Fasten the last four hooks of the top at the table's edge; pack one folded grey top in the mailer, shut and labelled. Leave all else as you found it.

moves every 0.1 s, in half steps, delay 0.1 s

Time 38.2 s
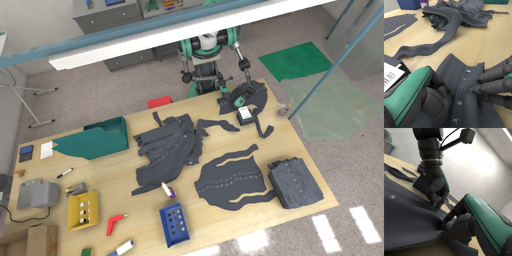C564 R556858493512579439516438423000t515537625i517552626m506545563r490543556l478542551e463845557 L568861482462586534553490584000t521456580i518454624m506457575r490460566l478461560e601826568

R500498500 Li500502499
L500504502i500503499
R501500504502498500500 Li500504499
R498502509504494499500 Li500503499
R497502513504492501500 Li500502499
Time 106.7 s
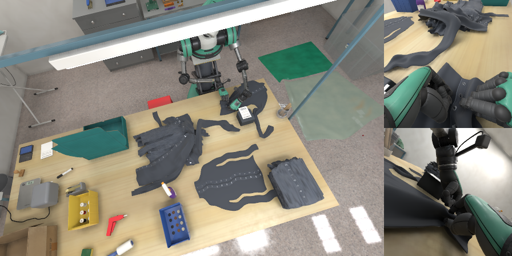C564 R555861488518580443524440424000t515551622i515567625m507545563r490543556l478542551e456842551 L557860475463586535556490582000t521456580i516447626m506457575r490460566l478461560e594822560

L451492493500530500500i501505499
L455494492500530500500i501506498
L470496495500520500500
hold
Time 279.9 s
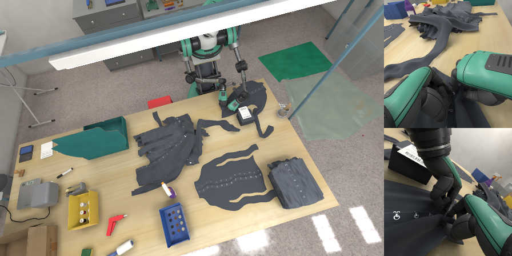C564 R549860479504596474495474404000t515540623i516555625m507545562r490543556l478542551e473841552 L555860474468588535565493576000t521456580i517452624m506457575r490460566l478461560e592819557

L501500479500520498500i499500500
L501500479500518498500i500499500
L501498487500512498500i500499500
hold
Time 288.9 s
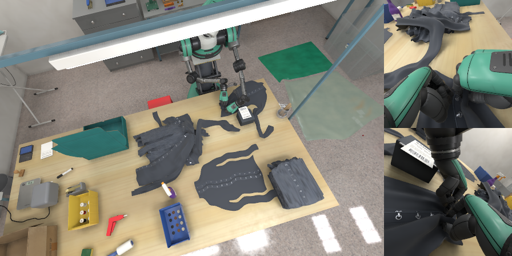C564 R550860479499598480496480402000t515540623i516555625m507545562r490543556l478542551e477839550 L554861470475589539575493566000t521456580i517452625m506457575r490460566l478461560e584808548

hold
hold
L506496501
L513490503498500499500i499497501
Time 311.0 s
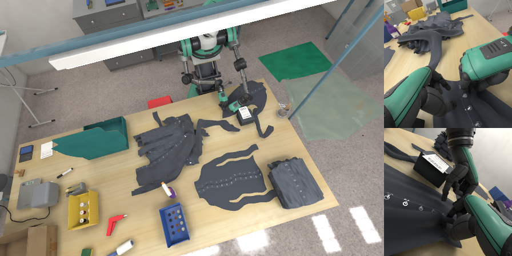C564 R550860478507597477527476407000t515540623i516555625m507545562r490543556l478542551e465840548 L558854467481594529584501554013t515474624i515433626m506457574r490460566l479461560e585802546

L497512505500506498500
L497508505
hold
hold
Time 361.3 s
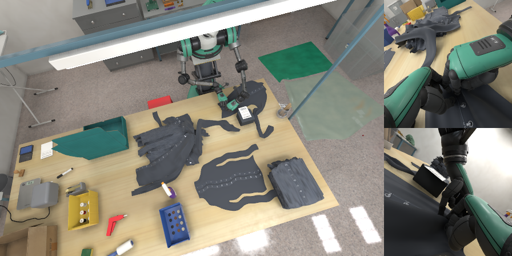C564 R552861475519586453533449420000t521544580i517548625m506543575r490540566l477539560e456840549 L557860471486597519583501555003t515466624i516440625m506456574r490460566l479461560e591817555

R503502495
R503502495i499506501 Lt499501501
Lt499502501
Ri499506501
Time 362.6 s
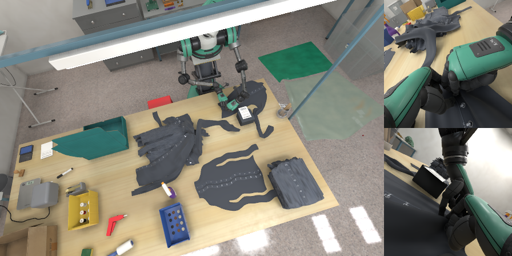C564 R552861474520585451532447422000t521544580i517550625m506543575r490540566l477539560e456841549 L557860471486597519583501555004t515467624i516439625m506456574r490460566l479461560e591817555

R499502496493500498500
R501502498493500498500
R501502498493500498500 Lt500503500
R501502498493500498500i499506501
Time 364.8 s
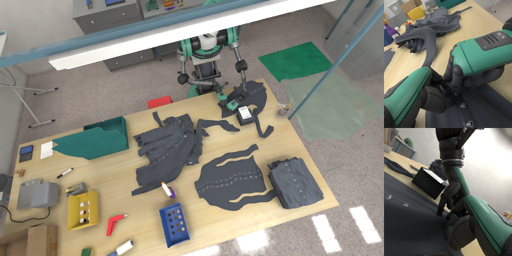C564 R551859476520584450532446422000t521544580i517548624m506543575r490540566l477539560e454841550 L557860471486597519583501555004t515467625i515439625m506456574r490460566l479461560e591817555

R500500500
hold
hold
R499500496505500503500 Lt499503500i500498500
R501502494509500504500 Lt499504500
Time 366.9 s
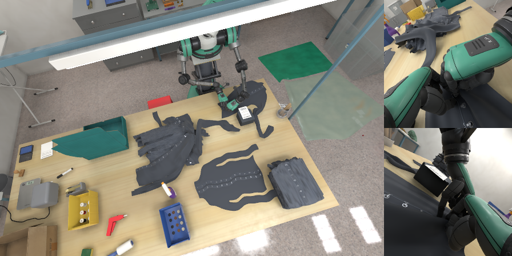C564 R552861474517589457534454418000t521544580i518546624m506543575r490540566l477539560e457839547 L557860471486597519583501555007t515469624i515438626m506456574r490460566l479461560e591817555

Ri499503501
Lt500503501
Ri499504501
hold
Ri499504501 Li500500499
hold
R500502500498500499500 L500502500t501502500
R499502502493500498500i499505502 L500498500
R497504503491500496500 L500494500500502500500
R497504505488500495500i499505501 L500490498t500502501
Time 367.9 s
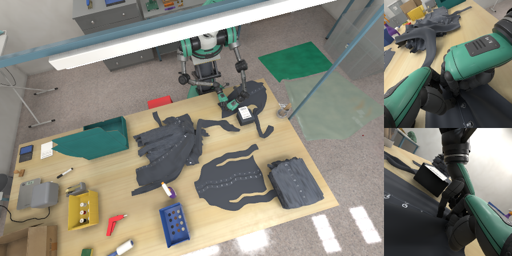C564 R552861474518588456534452419000t521544580i517547624m506543575r490540566l477539560e457840548 L557860471486597519583501555006t515469624i515438625m506456574r490460566l479461560e591817555

R497504505491500496500 L498490499498508500500t500508500i500494500
L494494499498516500500t500511500i500488501
R500502500498500499500i500499500 L492498500498518499500t500513499i500484500
Ri500497499
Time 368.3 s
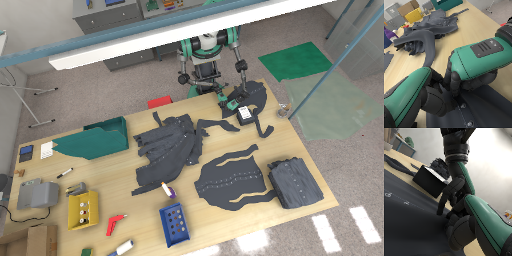C564 R552861475520585451532447422000t521544580i517552625m506543575r490540566l477539560e455841550 L556859471487597520586502550016t515476625i515433625m506456574r490460566l479461560e590815554

hold
Ri500497499 Lt500502500
Ri500499499
Ri500497499
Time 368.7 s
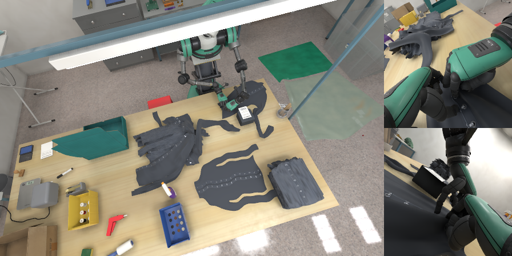C564 R552861475520584450532446422000t521544580i517550625m506543575r490540566l477539560e455841550 L556858471488597519589501546031t515485624i515421625m506456574r490460566l479461560e589814553

Ri501496498
hold
Ri501493498
Ri501494498
Ri501491497 L500502500
R499502502i502490496 L500504500
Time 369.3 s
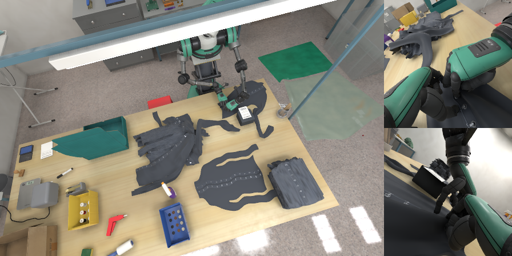C564 R552861475520584450532446422000t521544580i517547624m506543575r490540566l477539560e455841550 L556858471488597519589501546031t515485624i515421625m506456574r490460566l479461560e589814553

Ri502490496 L500508500
R499504502i502491496 L498510500
R499506502 L498508500
Ri500495497
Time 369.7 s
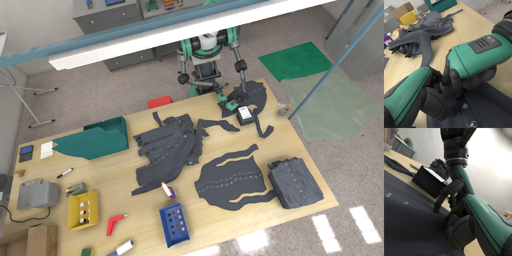C564 R552861475520584450532446422000t521544580i518541622m506543575r490540566l477539560e455841550 L556860471488597519589501546032t515486624i515421625m506456574r490460566l479461560e589814553

L502502500t500501500i500499500
Ri501496498 L501502498
L503502495
L502502493
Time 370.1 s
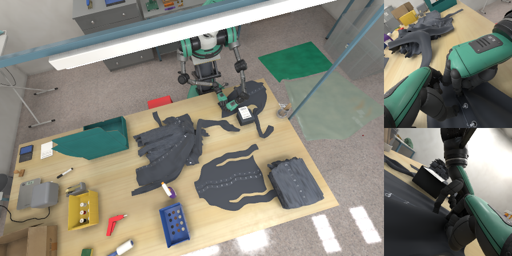C564 R552861475521584450532446422000t521544580i518541622m506543575r490540566l477539560e455841550 L556860471488597519589501546032t516486624i515421625m506456574r490460566l479461560e589814552

L504502493
R500506502i500496498 L504502493t498501500
L504502493
R499506502i500497498 L504502493t497501500
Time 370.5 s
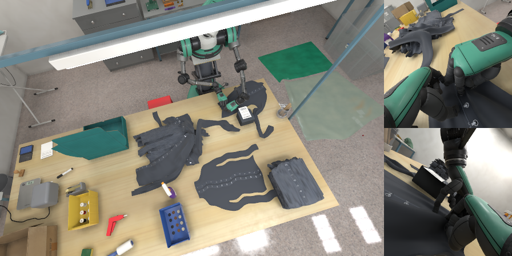C564 R552861475520584450532446422000t521544580i519542622m506543575r490540566l477539560e455841550 L556860470488597520589501546032t517486624i515421625m506456574r490460566l479461560e588812551

L504502493
L504502493t496501501
Ri501495498
Lt495500500
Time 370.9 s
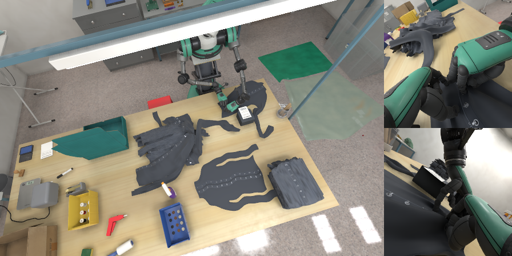C564 R552861475521584450532446422000t521544580i518543622m506543575r490540566l477539560e455841550 L557860469488597520589501547033t517486624i515421625m506456574r490460566l479461560e587810550

Ri501494497 L501502498
Ri501494497
Lt495501500
Ri501494497 Lt495501500
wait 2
Ri501493497 L501504498500502498500
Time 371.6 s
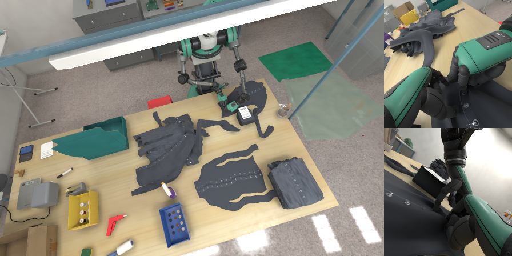C564 R551861475521584450532446422000t521544580i518542622m506543575r490540566l477539560e455841550 L557860468488597520588501547033t515486625i515421625m506456574r490460566l479461560e587810550

L500504498501502496500t495500499
L500504498503502495500
Ri499493496 L500504498503500495500
Ri499494497
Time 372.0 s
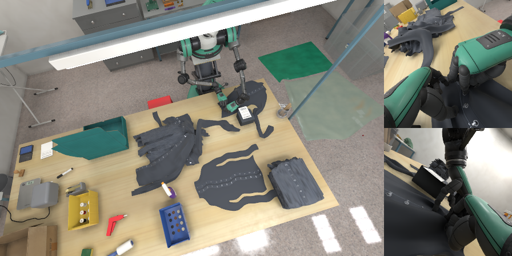C564 R551861475520584450532446422000t521544580i521541622m506543575r490540566l477539560e455841550 L557860468491597521589499546033t514486624i515421625m506456574r490460566l479461560e586809549

Li499499501
Ri500496498 L502504500500496500500
L503504497500492500500t498501500
L503504497500488500500t499501500
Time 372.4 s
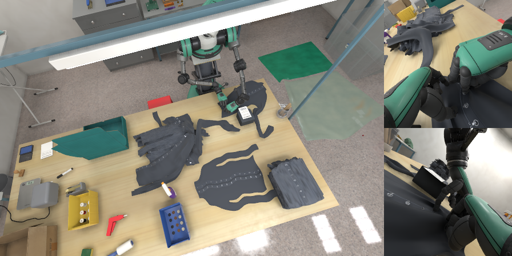C564 R552861475521584450532446422000t521544580i518540622m506543575r490540566l477539560e455841550 L557860468492597521588497547032t512486624i515421626m506456574r490460566l479461560e586809549

Ri500497498 L503504497500488500500t500501500
Ri500498499 L503504497500488500500t501501500
Ri499499499 L505504497500488500500
L505504497500486498500t501500500i499499499
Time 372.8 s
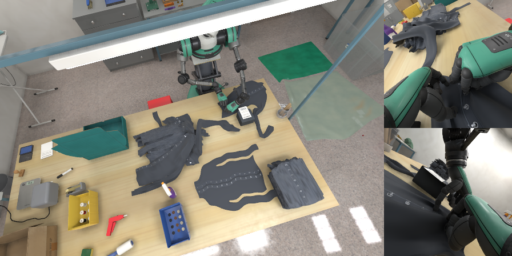C564 R552861475521584450532446422000t521544580i518541622m506543575r490540566l477539560e455841550 L557860468490597520585498553033t512486624i515421626m506456574r490460566l479461560e588811551

L505504495500486498500t501500500
L503504497502488500500t501500500i499498499
L503502497502488500500t501500501
Ri500497499 L501502498500492500500t501500500i499498500
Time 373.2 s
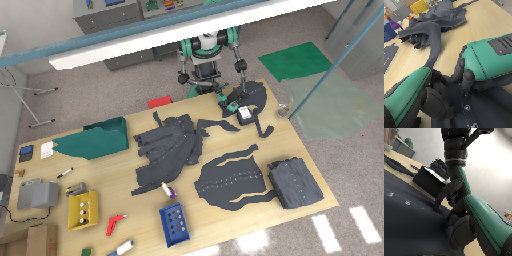C564 R552861475521584450532446422000t521544580i518542622m506543575r490540566l477539560e455841550 L558860467489597519580497560033t514486624i515421625m506456574r490460566l479461560e589814552

Ri500496498 Lt501500500
Lt501500500
hold
R500506500 Lt501500501i499499501
hold
Ri500496498
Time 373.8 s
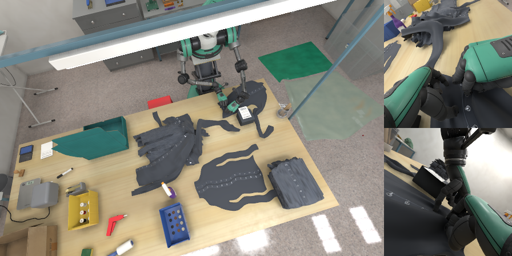C564 R552861475521584450532446422000t521544580i518542622m506543575r490540566l477539560e455841550 L558860467488597519578497563033t515487625i515420625m506456574r490460566l479461560e590815553

Lt501500500i500498500
Ri501495498 L501504498497500497500
L501504498493500496500
L501504496488502495500t500499499
Ri501495497 L503504495488502495500i499497500
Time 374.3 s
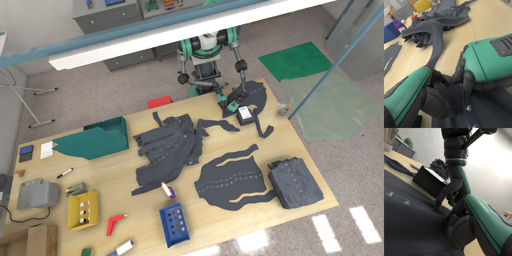C564 R551861475521584450532446422000t521544580i518541622m506543575r490540566l477539560e455841550 L558860467490598516578498563033t516487625i516421626m506456574r490460566l479461560e590815554

hold
L501502498
L502500500t498500500
L500496500500502500500t497500500i499498500
L500492500
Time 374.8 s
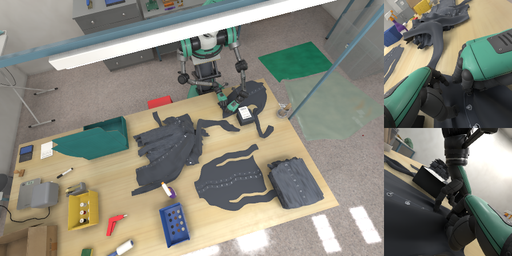C564 R552861475521584450532446422000t521544580i518542621m506543575r490540566l477539560e455841550 L558860466492599512579499562033t517486624i515419626m506456574r490460566l479461560e591817555

Ri501494497 L500490500500504502500t498498500i500501500
L499492502503506503500t500495500i501505500
R499506502498500500500i501494497 L497496505503510503500
R499506502498500499500i501493497 L496500507503512503500t500496500i500505500
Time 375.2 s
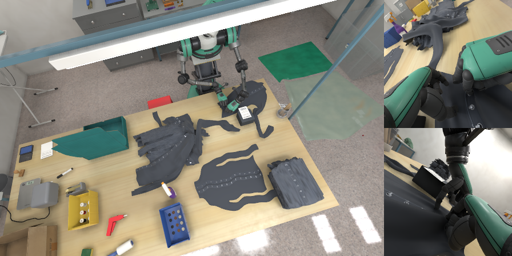C564 R551861475520584450532446422000t521544580i519541621m506543575r490540566l477539560e455841550 L558859466491599512580499560032t514485624i515419626m506456574r490460566l479461560e591816555

R499506502498500499500i501494497 L498500507503514503500t500497500i500505500
R498506500498500499500 L496500507505514505500t500497500i500506500
R500508500496500499500i501496498 L496498507505512505500t500497500i500506500
R499508502496500499500 L498500507505512503500t500496500i500506500
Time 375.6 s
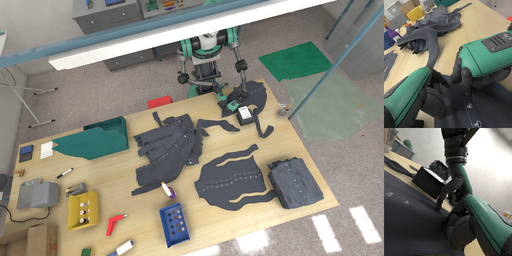C564 R551861476521583448531444423000t521544580i519539621m506543575r490540566l477539560e454841551 L558858468490598516585500552023t515480624i515427626m506456574r490460566l479461560e590814553

L498500507503512503500i500506500
R499508502498500499500i500497499 L498500507503514503500t500496500i500506500
R500508500496500499500i500497498 L497500505503512503500t500496500i500506500
L497500503503508503500t500496500i500506500
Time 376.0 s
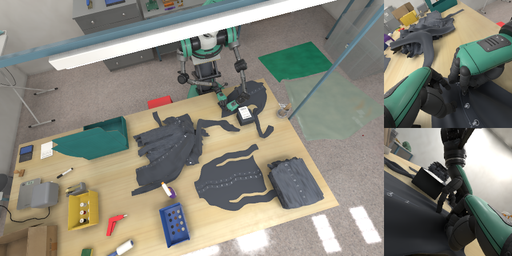C564 R551861476522581446531442425000t521544580i519539621m506543575r490540566l477539560e454842552 L557858470489597520589501545016t515476624i515434626m506456574r490460566l479461560e588811551

Ri500496497 L499502502502504501500t500496500i500506500
Ri497496497 Lt500496500i501507500
R500506500i496498498 Lt500496500i501507500
Ri499498499 Lt500496500i501507500
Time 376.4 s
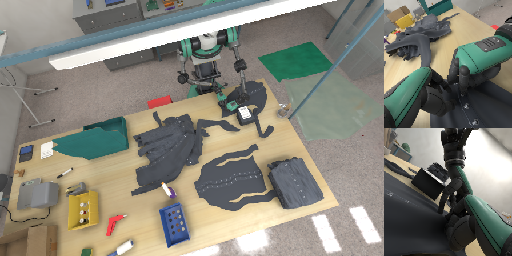C564 R552861476523580445531441426000t521543581i519540621m506543575r490540566l477539560e454842552 L557858470488597521591502541007t515471624i516441626m506456574r490460566l479461560e587809549

Lt500496500i501506499
Lt500495500
Lt500495500
Lt500495500
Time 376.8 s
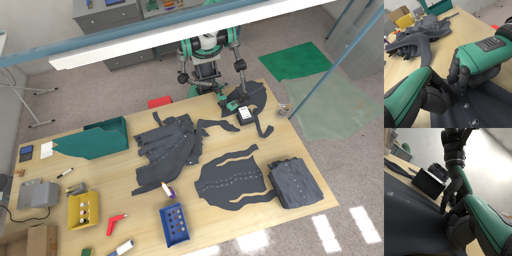C564 R552861476523580445531441426000t521544580i518541622m506543575r490540566l477539560e454842552 L557858470488597521591502541000t515466624i517449625m506456574r490460566l479461560e587809549

Ri499498499 Lt500495500
Lt500495500
Ri499499499 Lt500495500
Lt500498499l500500499
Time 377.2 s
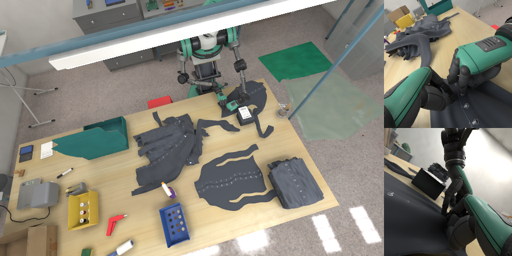C564 R552861476523580445531441426000t521544580i518541622m506543575r490540566l477539560e454842552 L557858470488597521591502541000t515461625i517449625m506456574r490460566l479461560e587809549

Lt500498499i500503499m500500499r500500499
hold
Lr500500499
Ri499498499 L499502502m500500499r500500499l501500499
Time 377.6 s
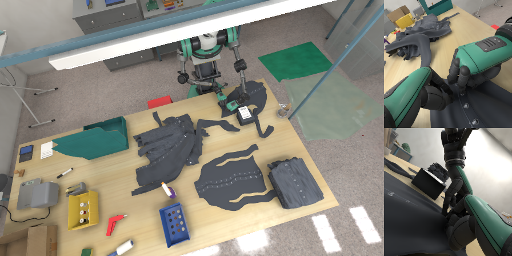C564 R552861476523580445531441426000t521544580i518541621m506543575r490540566l477539560e454842552 L557858470488597521591502541000t515461625i517449625m506456573r490460565l478461559e587809549

Ri500497499 L497504505
L497506505
Ri500497499 L497506503
L497508503
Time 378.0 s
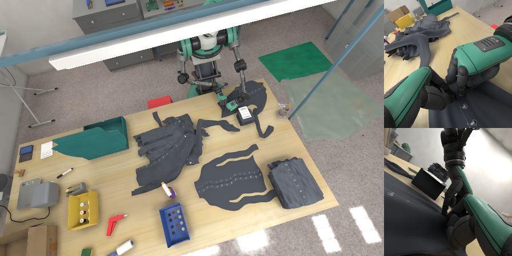C564 R552861476523580445531441426000t521544580i518541622m506543575r490540566l477539560e454842552 L556859471488597521591502541000t515461625i517449625m506456573r490460565l479461558e587811550

L499508502
hold
hold
R499506496i499499499
R499504494
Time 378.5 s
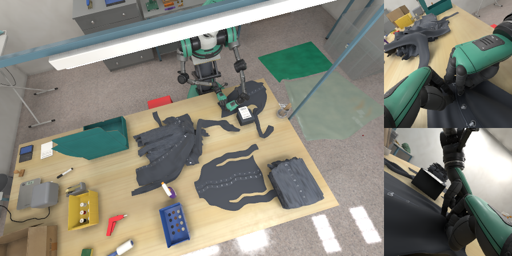C564 R551861476523580445531441426000t521544580i518541622m506543575r490540566l477539560e454842552 L556860471488597521591502541000t515460624i517449625m506456573r490460565l479461558e587811551

R501504494
R501504494i499500500
R501504494
R501504494
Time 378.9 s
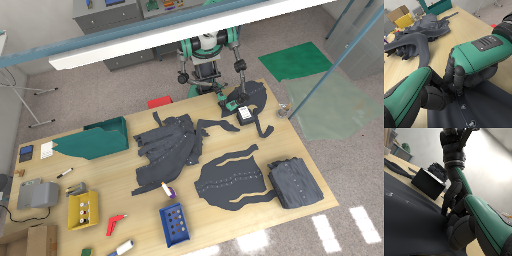C564 R552861475522580445531441426000t521544580i519540621m506543575r490540566l477539560e454842552 L556860471488597521591502541000t515460624i517449625m506456573r490460565l479461558e587811550

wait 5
Ri498502501
hold
R499502496
hold
Ri498502501 L500504500
hold
Ri498502501
